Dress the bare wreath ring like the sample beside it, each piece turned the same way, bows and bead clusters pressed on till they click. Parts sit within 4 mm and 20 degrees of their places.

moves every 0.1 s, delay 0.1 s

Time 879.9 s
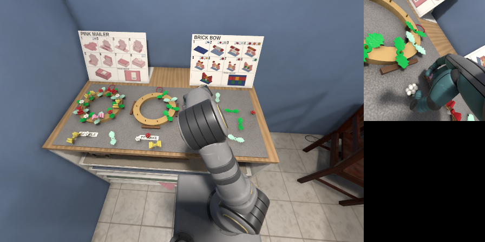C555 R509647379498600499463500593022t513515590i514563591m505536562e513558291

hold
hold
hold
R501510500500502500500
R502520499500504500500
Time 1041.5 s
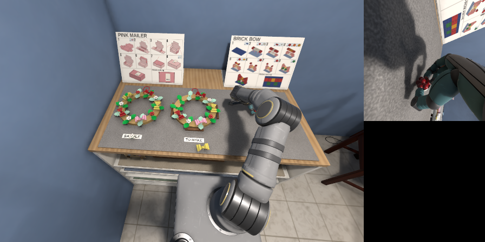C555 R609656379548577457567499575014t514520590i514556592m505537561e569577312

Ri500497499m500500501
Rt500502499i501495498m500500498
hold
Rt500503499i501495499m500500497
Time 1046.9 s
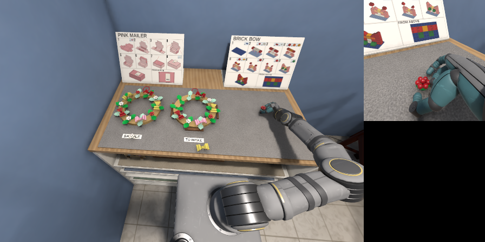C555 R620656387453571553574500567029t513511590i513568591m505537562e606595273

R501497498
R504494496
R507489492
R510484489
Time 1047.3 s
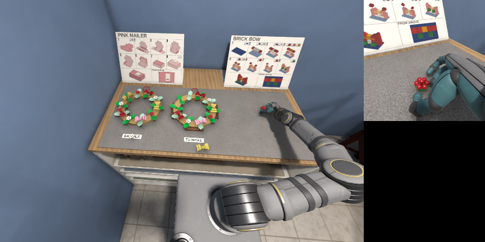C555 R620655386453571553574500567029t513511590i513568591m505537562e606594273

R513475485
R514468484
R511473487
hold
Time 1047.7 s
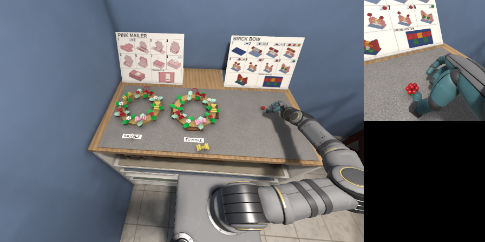C555 R624648382453571553575500567029t513511590i513568591m505537562e607593267

hold
hold
hold
hold
R499499503495497495500t500505500i500495500
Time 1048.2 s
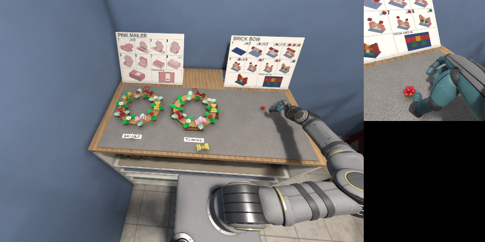C555 R625645380453571553574500567029t513511590i513568591m505537562e607592265

R497499506489493490500
R494497509484489484500e492484524
R492497511481487480500t500503500i500497500e489481529
R490497511479486477500t500498500i500499500e486480533
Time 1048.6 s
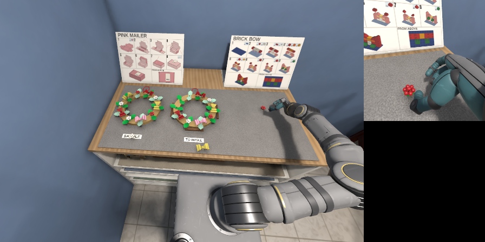C555 R624645382457581541569500572022t513515590i513563591m505537562e606589269

R490498512479485475500t500500499i500497500m500500498
R490499512480485473500t501501500i500499500m500500501
R490499511482486473500t500501500i500498500m500500501
R491502510484487475500i500501500
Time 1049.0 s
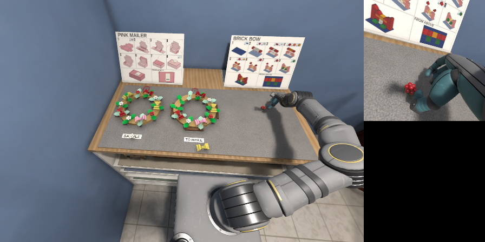C555 R622645384477596516556500583020t514516590i514561591m505537562e601583279

R492504508487489478500t500501500
R495504505491492485500i500501500
hold
hold
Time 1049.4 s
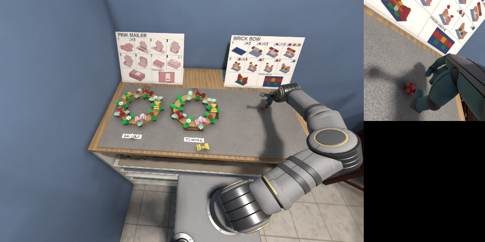C555 R620646386499600501546500589020t513517590i514562591m505537563e595579287

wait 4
R499500501
hold
hold
hold
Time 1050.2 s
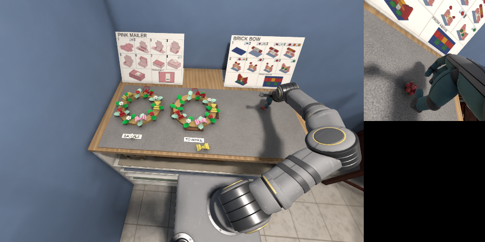C555 R620646386500600500546500589019t514517590i514562591m505537563e595579288

R500510500
R500519500500501500500
R499524500
R499523500e503509504
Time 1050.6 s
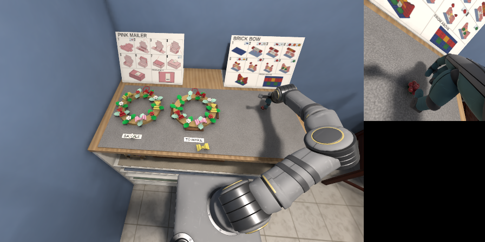C555 R620650386500600500546500589019t514517590i514562591m505537563e595579288

R500519500
R500514500t500502500i500498500
R500509500t501505500i501495500
hold
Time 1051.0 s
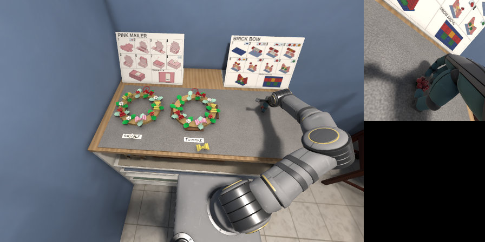C555 R620656386500600500546500589018t514518590i514561591m505537563e596582290

Ri501495500
Rt500501500i500496500
Rt500499500i500499500m500500499
R500498500t500500499i500499499m500500497
R498488500500499500500t500502499i500497499
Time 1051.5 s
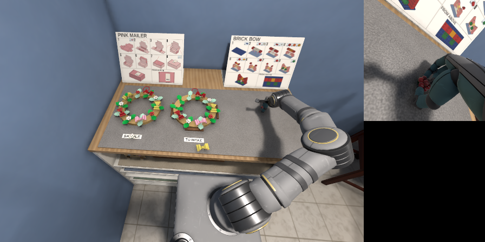C555 R620657386500600500546500589013t514521591i514557592m505537562e596582290

R494476501500498500500t500503499m500500497
R477465505500495500500m500500497
R458462509500491500500i500497499
R440469513500488500500m500500498e488481501
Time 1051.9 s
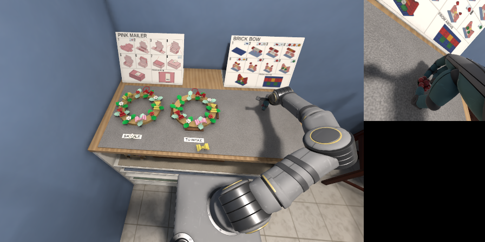C555 R618651387500600500545500589013t514521590i514556591m505537559e595580289

R429479515500486500500t500503499i501496499m500500498e487485506
R423489516500485500500e486489511
R420495516500484500500e484492515
R420498516500484500500m500500499e483495518
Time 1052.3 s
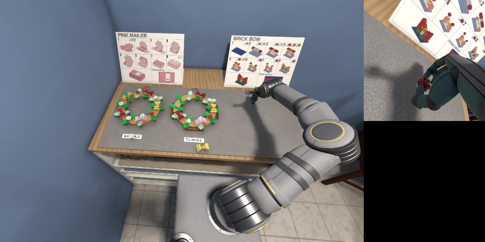C555 R598643391500600500532500595012t514522590i515556591m505537556e591574290

R419500516500484501500e482498521
R420500517500485501500m500501499e481501523
R420500517500485501500e480503525
R420500517500484500500e478506527
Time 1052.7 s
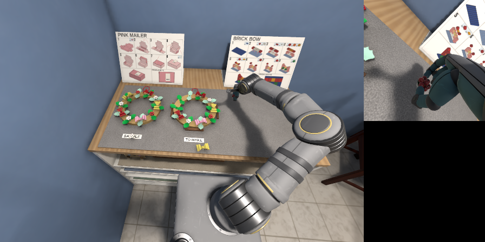C555 R572643396500600500515500599012t514522590i515556592m505537555e585573296

R420500516500484500500e476508528
R420500516500484500500e474511529
R420499516500484500500e471513529
R420499516500484500500e468516530
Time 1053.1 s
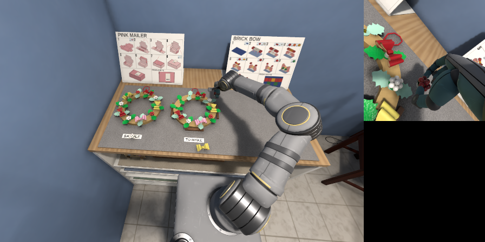C555 R547643401500600500498500600012t514522590i515556592m505538555e578575305

R422500516500485500500e465518529
R431504514500487501500
R445507511500489501500
R465506507
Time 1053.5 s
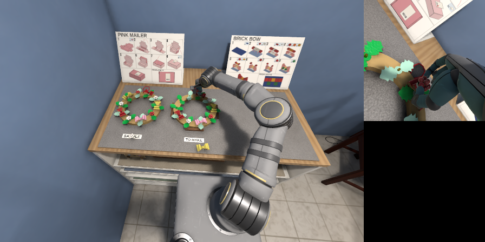C555 R522643406500600500481501598012t514522590i515556592m505538555e567580314

R482504503
hold
hold
hold
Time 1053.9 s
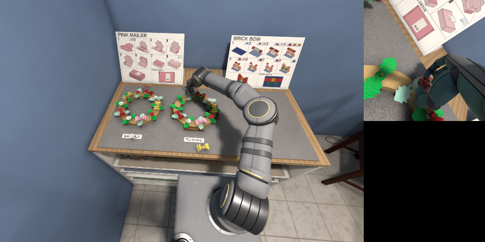C555 R513644408500600499475500597012t514522590i515556592m505538555e562583317

hold
hold
R502498500
hold
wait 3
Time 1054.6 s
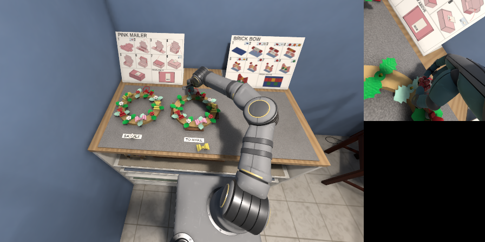C555 R514644408500600500475500597012t514522590i515556592m505538555e563583317

R500505500
R500510501
R500514501
R500514501
R500512500
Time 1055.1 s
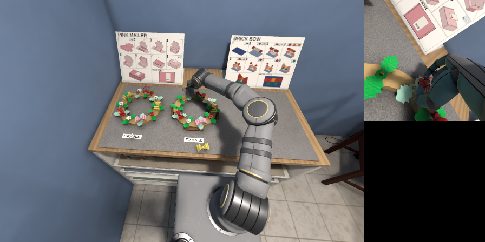C555 R513647408500600500475500597012t514522590i515556592m505538555e562584317

R500510499
R500507500
R501506500
Rt500502500i500495498m500500499
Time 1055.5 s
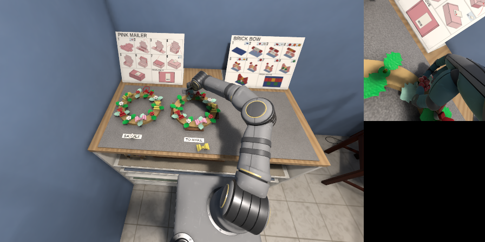C555 R513650408500600500475500597012t514522590i515556592m505538555e562585318

hold
hold
R501502500t500504499i501495498
R501504500t500508497i501491496m500500501
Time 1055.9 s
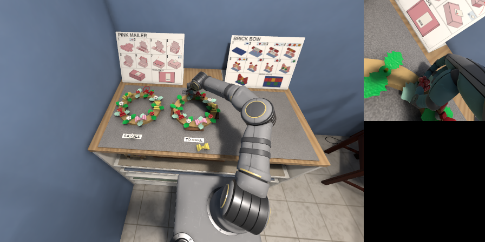C555 R513651408500600500475500597012t515522591i514556591m505538554e562585318

R501506500t501512496i502489495m500499500
R501507500i502489495m500500499
R501507500i502489495
R501507500
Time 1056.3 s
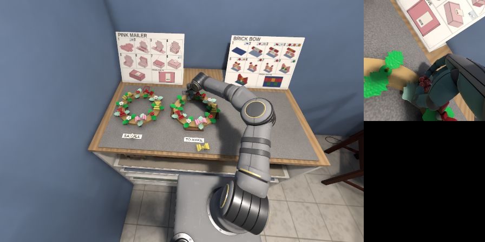C554 R513652408499600500475500597011t515522590i515555590m505537554e562585319

Ri502489496
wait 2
R501501501
R501498501t500508498i501491497
R501497501t500503499i500497499
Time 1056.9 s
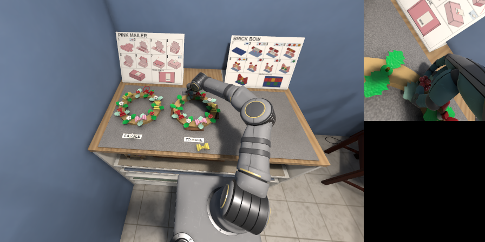C554 R513652408500600500475500597011t515523590i515555590m505538553e562586319

Rt500499500i500500499
Rt500499499i500501499
Rt499498500i500501500
Rt499497500i500502500
Rt499496500i500503500
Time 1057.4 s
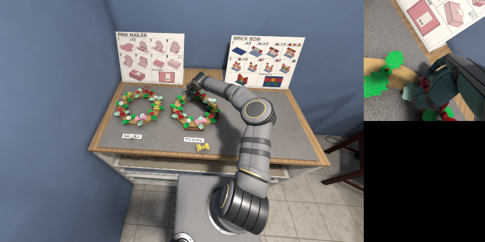C555 R513651408500600500475500597014t515521590i514557590m505538553e562585318

R501499500
Ri500502500m500500501
Ri500502501m500499505
Rm500500505
Ri499501501m500500505
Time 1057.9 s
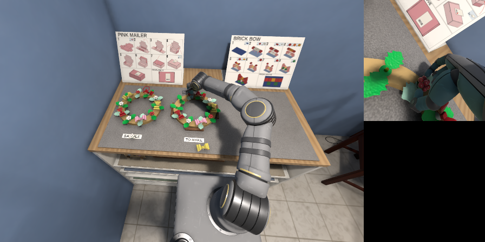C555 R513651408500600500475500597019t514517590i514560591m505537554e562585318

R500497499i499501500m500500505
R500487498500501500500e503496498
R500476494500503500500
R498474475500510500500m500500501
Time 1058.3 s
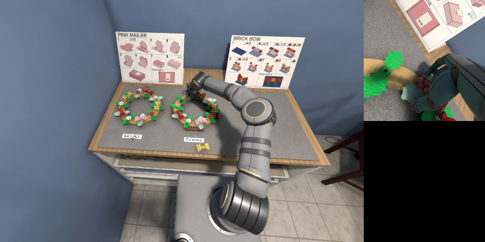C555 R513650408500600500476500597020t514517590i514561591m505537561e562585318

R496480452500518500500m500500501
R495489432500525500500e497441464
R496496421500529500500e490442460
R496500416500531500500e484448460
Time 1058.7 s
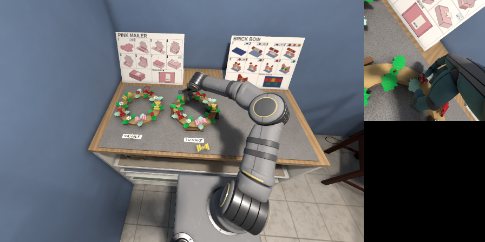C555 R512644397499600500490500600020t514517590i514562591m505537562e563572311

R496500415499532500500e479454461
R495500415499533500500e476461462
R495500415499533499500e474467464
R495500415499532499500e474473465
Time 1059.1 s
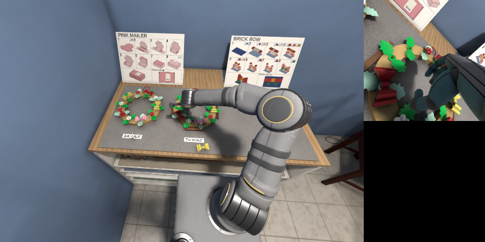C555 R511644370499600500524500597020t514517590i514562591m505537562e557557299

R496500417499531499500e475478468
R496501426499528499500
R497502438499523499500
R498502459499516499500
